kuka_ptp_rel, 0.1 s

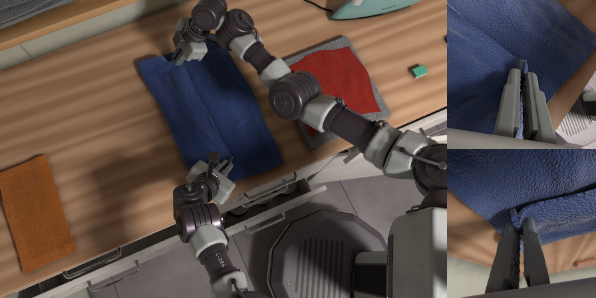R joints 63 27 42 35 -23 -88 -48, 688 -529 24, 44 21 -87, -44 90 0, 7. L joints 92 -11 -118 56 -25 45 -115, 496 -248 25, -33 -62 -71, -88 47 0, 6. Torso joints 720. Camera 479 5 1097, 3 -26 -96, -99 -13 0

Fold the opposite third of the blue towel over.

R: PTP_REL {A1 0.03, A2 -0.18, A3 0.37, A4 1.06, A5 -0.37, A6 -1.10, A7 0.35}
R: GRIP(47.3)
L: PTP_REL {A1 0.49, A2 0.36, A3 0.23, A4 0.47, A5 -0.16, A6 0.12, A7 0.20}
L: GRIP(46.5)
